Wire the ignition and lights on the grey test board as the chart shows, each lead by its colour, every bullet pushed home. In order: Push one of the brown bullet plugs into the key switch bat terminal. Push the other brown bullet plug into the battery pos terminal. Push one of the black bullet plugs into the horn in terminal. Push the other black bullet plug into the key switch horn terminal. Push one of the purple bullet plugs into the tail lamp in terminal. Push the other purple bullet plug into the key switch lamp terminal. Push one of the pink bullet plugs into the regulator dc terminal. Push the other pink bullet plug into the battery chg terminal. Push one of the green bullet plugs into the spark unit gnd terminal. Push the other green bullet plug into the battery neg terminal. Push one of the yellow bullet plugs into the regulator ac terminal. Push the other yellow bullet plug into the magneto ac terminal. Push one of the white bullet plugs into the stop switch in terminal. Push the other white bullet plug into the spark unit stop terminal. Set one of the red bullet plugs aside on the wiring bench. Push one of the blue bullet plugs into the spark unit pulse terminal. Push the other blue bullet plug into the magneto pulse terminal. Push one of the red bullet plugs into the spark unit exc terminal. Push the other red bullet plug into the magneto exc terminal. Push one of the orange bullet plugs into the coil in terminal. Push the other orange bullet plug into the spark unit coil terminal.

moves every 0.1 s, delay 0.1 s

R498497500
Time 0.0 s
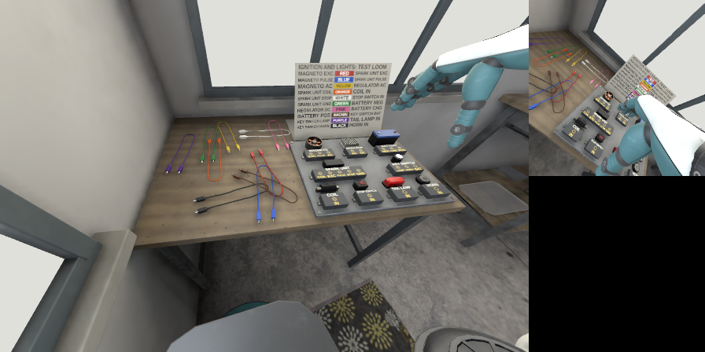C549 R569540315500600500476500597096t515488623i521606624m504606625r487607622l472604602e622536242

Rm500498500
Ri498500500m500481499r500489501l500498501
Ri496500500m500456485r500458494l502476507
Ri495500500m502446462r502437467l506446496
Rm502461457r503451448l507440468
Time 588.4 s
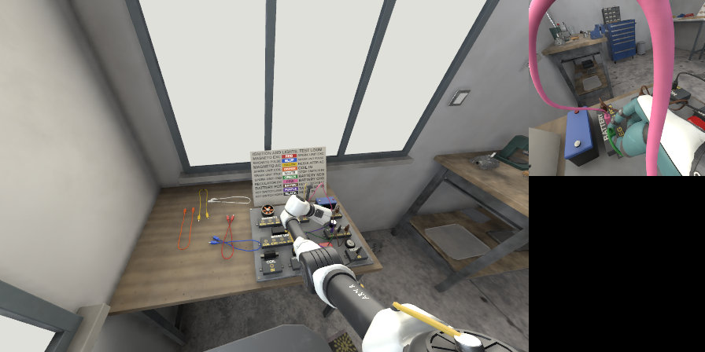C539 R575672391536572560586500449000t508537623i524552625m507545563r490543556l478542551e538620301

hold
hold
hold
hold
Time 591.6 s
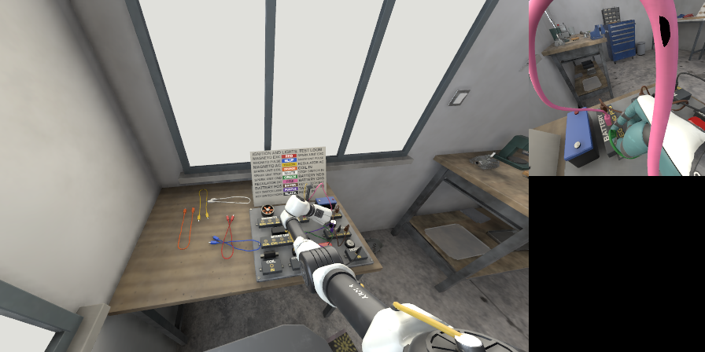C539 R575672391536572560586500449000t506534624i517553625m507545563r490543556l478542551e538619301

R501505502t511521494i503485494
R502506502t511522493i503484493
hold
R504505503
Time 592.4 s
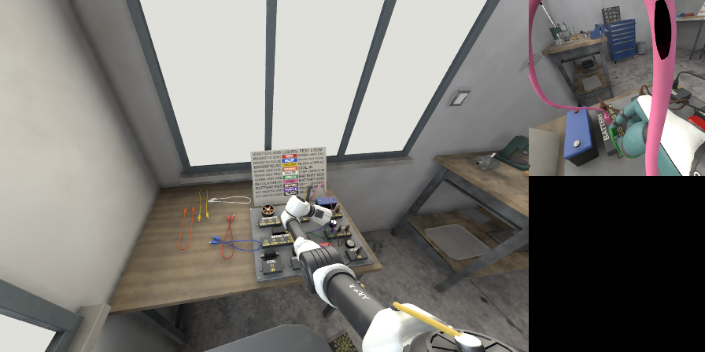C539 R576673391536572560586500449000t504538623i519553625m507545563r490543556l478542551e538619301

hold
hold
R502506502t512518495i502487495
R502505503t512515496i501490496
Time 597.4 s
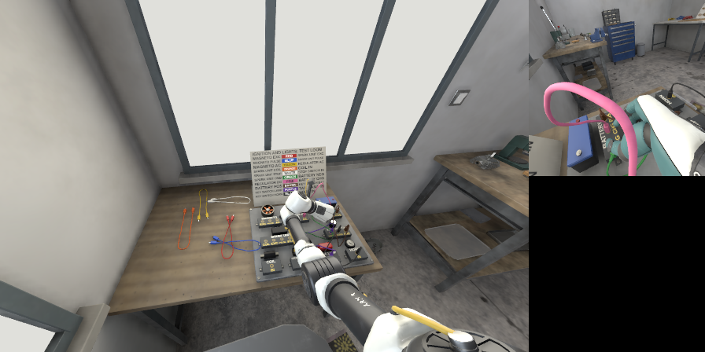C539 R575664388536572560586500449013t515527625i516567625m507543574r490540566l478539559e539624295

R497492491
R498496494
hold
hold
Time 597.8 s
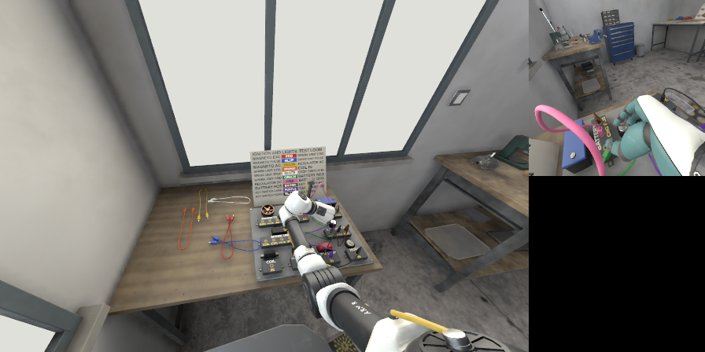C539 R573660383536572560586500449014t515527625i516567625m507543574r490540566l478539559e539628291

hold
R500500502498497501500i500499500
R500500500496492502500
R501500498493485503500
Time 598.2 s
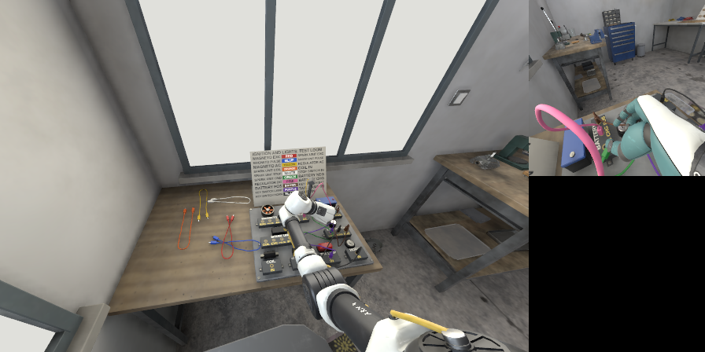C539 R573660383534573559587500451013t515527625i516567625m507543574r490540566l478539559e539628291

R501501496490478504500
R500499495486471504500
R499499495482465503500
R499500498479461501500
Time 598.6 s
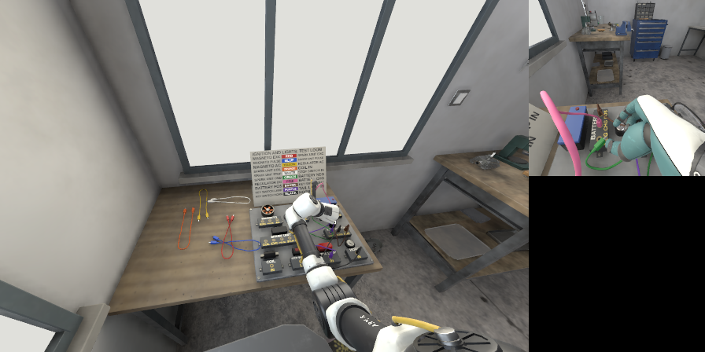C539 R572660381511583555598500481013t515527625i516567625m507543574r490540566l478539559e545632283

R500501502478460499500
R500503507477460496500
R500504511477460493500
R500506515479463490500
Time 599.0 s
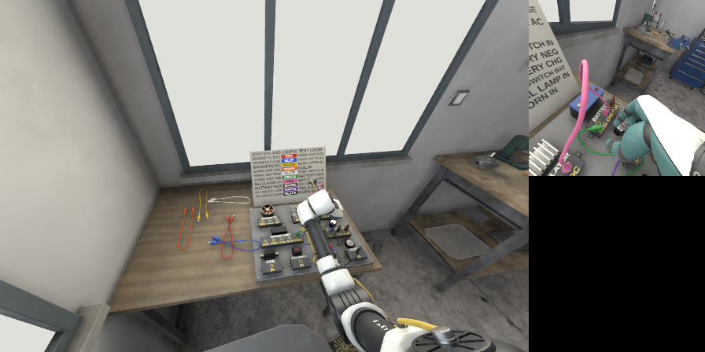C539 R570661381490596527594500534013t515527625i516567625m507543574r490540566l478539559e554633281

R501508517482466488500
R502510519485471488500
R503511520488475489500
R503510518491481491500
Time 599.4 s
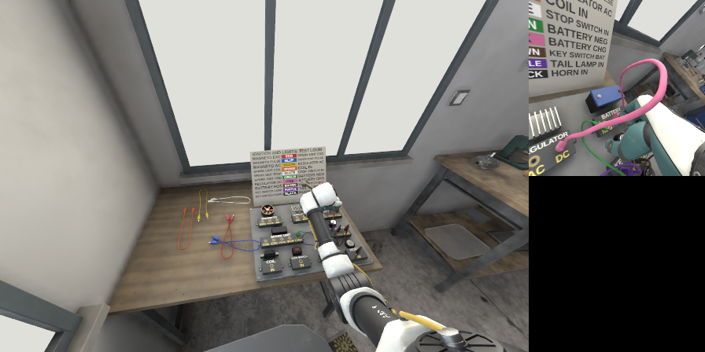C539 R571664386499600501570500571013t515527625i516567625m507543574r490540566l478539559e555628288

R503510516494486492500
R502507512496492495500
R502506509498495497500
R501504505499497498500
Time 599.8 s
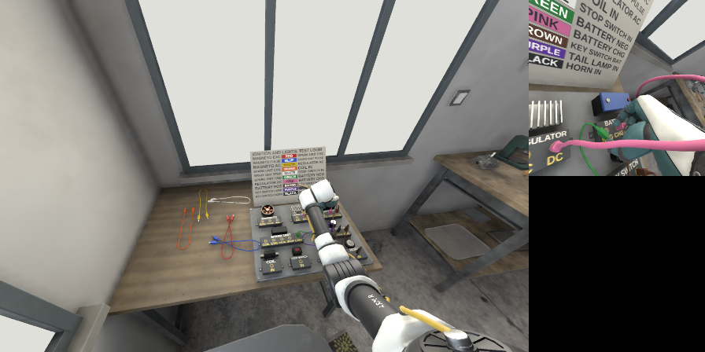C539 R572666390509599493557501582013t515527625i516567625m507543574r490540566l478539559e553624295

hold
R500501502500500500500
hold
hold
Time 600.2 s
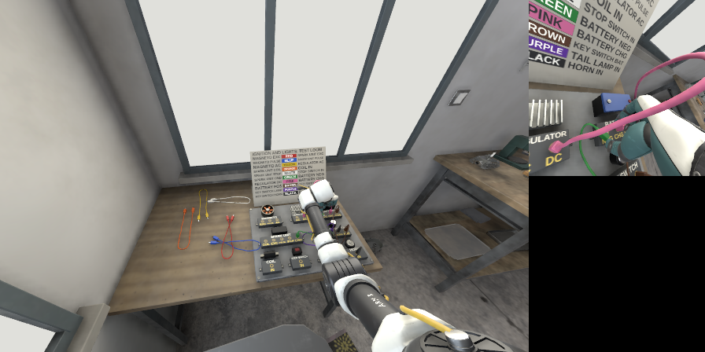C539 R572667391510599493556501583013t515527625i516567625m507543574r490540566l478539559e552624295

hold
R501502502
hold
hold
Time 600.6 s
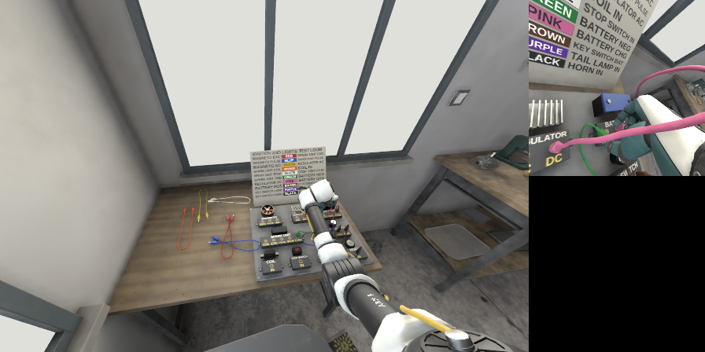C539 R572667391510599493556501583013t515527625i516567625m507543574r490540566l478539559e552624296

R501505502
R501509502
R501514502
R500517502
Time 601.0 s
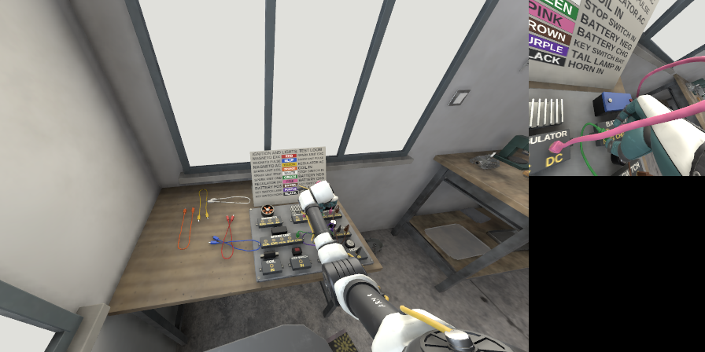C539 R573669391510599493556501583013t515527625i516567625m507543574r490540566l478539559e552624295

R500516502
R500513502
R501509502
R501507502
